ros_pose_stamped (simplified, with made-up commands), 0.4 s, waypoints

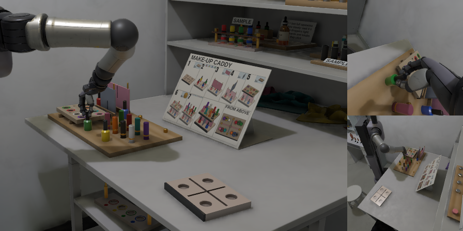R 393 -113 842, 0 0 -100, 24 97 0, 14, tips 13 26 104, 20 52 105, 5 52 105, -8 34 55. Base. Camera -838 -1145 1327, 84 46 -30, 48 -88 2
pose: {position: {x: 0.3934, y: -0.1130, z: 0.8416}, orientation: {x: -0.122, y: -0.993, z: 0.001, w: 0.000}}
gripper: {position: 0.0137}
thumb: {thumb_x: 0.0127, thumb_y: 0.0256, thumb_z: 0.1040}
index: {index_x: 0.0201, index_y: 0.0522, index_z: 0.1051}
middle: {middle_x: 0.0051, middle_y: 0.0517, middle_z: 0.1050}
ring: {ring_x: -0.0084, ring_y: 0.0341, ring_z: 0.0554}
base: {forward: 0.0000, left: 0.0000, turn_left: 0.000}

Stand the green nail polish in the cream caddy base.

pose: {position: {x: 0.3933, y: -0.1131, z: 0.8411}, orientation: {x: -0.122, y: -0.993, z: 0.001, w: 0.001}}
gripper: {position: 0.0073}
thumb: {thumb_x: 0.0127, thumb_y: 0.0260, thumb_z: 0.1041}
index: {index_x: 0.0201, index_y: 0.0454, index_z: 0.1052}
middle: {middle_x: 0.0051, middle_y: 0.0489, middle_z: 0.1053}
ring: {ring_x: -0.0084, ring_y: 0.0341, ring_z: 0.0555}
base: {forward: 0.0000, left: -0.0001, turn_left: 0.000}
